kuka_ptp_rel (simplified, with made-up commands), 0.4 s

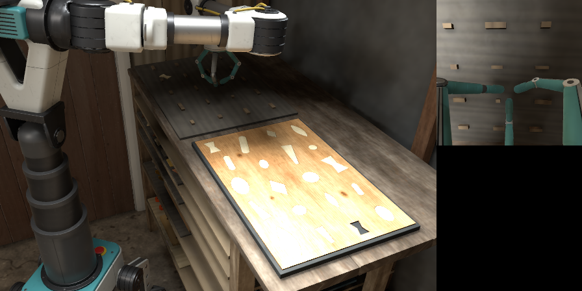R joints 81 71 -86 121 84 -88 41, 479 -357 33, -4 -1 -100, 99 16 -4, 23, tips 0 -18 168, 16 9 167, -16 9 168. Torso joints 339. Base. Camera -826 -747 716, 80 23 -56, 28 -96 0

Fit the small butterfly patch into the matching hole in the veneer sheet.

PTP_REL {A1 1.24, A2 -15.04, A3 -0.44, A4 -5.79, A5 -0.15, A6 -1.53, A7 9.65}
GRIP(22.7)
